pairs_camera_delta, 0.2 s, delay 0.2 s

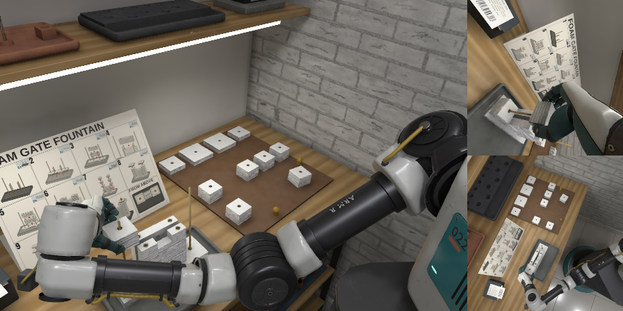R -248 166 754, 37 49 79, -68 -43 59, 49, tips 16 14 124, 21 77 125, 4 77 126, -12 77 122, -27 73 109. Base. Camera 1575, 6 -83 -56

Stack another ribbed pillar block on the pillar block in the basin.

position x=-3 y=+42 z=+29 rotation rx=+0.0 ry=+0.0 rz=+0.1 grip=-15 thumb thumb_x=+0 thumb_y=+21 thumb_z=-4 index index_x=+0 index_y=-12 index_z=-2 middle middle_x=+0 middle_y=-8 middle_z=-2 ring ring_x=+0 ring_y=-3 ring_z=+0 little little_x=+0 little_y=+0 little_z=+0 | base forward=+0 left=+0 turn_left=+0.0
